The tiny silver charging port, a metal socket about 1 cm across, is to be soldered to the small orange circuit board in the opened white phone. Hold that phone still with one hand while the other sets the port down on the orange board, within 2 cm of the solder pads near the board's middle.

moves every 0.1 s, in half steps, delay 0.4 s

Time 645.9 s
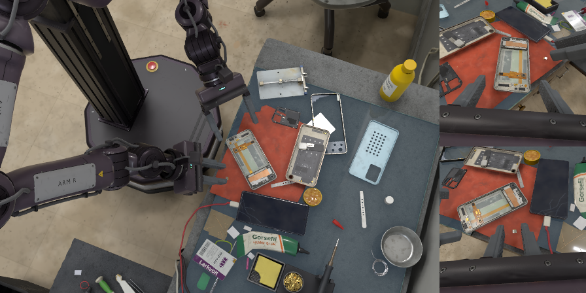C571 R487762320572570504504501400026e400654285 L496762346535560428410500456086e472708474

R498510504
R499504502500500500497 L498500504500500500497
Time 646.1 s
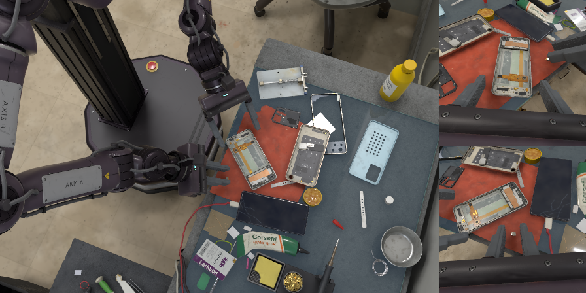C571 R489764319572570504505500400022e402656285 L497765343535560428410500456082e475708470

hold
R497502501500500500497 L499500502500500500497
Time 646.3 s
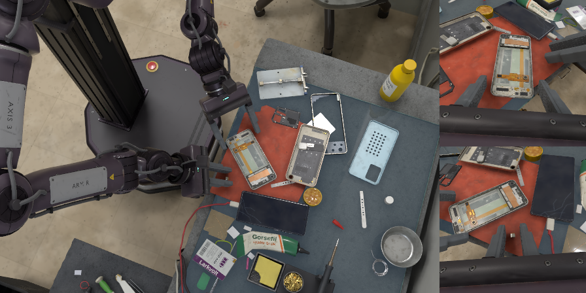C571 R490767319572570504505500400019e404659286 L497767343534560428410500457079e477707468

hold
R497502501500500500497 L499500502500500500497
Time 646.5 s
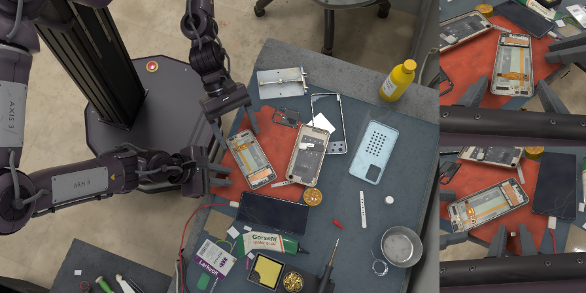C571 R490768320572569504505500400016e405659286 L497768343534560428410500457076e477707468

hold
R499502502499500502497 L499498502500500500497
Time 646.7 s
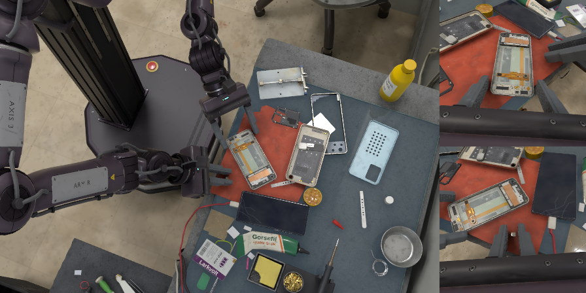C571 R490768319572569504505500400013e405660286 L497768343534560428410500457073e477707468

hold
hold
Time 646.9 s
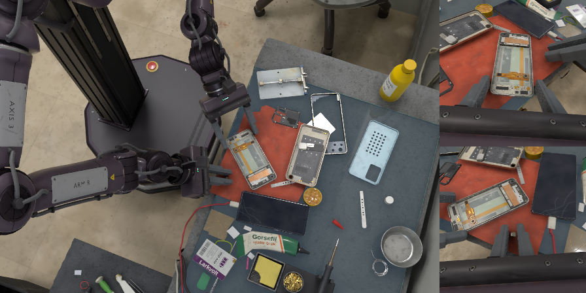C571 R490768319572569504505500400010e405660286 L497768343534560428410500457070e477707468

R498500504 L499500502500500500496
R498492504 L499500502500500500509
